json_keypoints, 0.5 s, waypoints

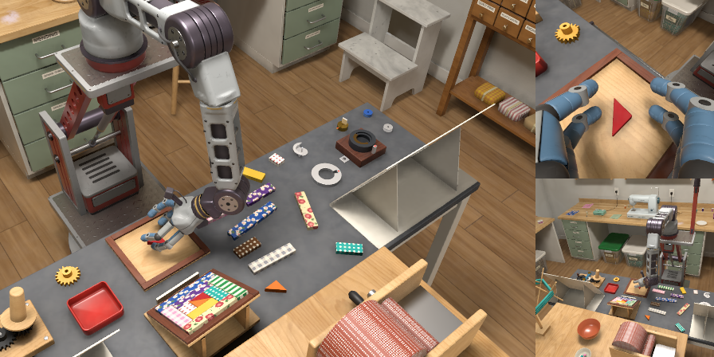R 522 -144 53, -53 -57 -63, -73 68 -1, 59, tips 18 -38 147, 18 37 147, -18 38 147, -18 -38 147. Base. Camera 1393 -540 1200, -53 46 -72, 62 78 5
{"arm": {"points": [585.3, -75.0, 128.2, 550.7, -170.5, 53.1, 493.0, -116.6, 52.6], "thumb": [18.4, -37.6, 146.7], "index": [18.4, 37.4, 147.1], "middle": [-18.4, 37.9, 146.7], "ring": [-18.4, -37.8, 146.7]}, "base": [0.0, 0.0, 0.000]}

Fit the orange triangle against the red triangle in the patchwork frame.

{"arm": {"points": [615.9, -7.7, 151.1, 610.7, -110.7, 78.1, 539.4, -76.4, 77.7], "thumb": [18.4, -37.5, 146.7], "index": [18.4, 37.3, 147.2], "middle": [-18.4, 37.6, 146.8], "ring": [-18.4, -37.6, 146.8]}, "base": [0.0, -0.1, 0.000]}
